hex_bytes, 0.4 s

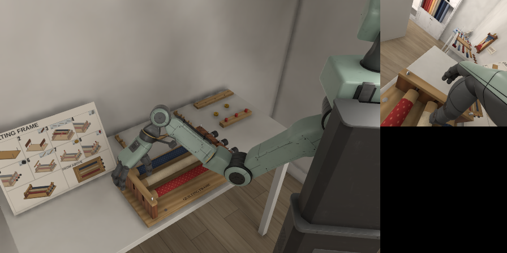R -169 933 831, -2 100 -2, -81 -3 -59, 96, tips 20 -1 149, 31 113 150, 8 114 150, -13 48 80. Base. Camera 1871, 2 63 78, 100 -4 0

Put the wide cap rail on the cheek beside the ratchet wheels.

8088026878008008002B0800800800800800800800800800800800800800800800
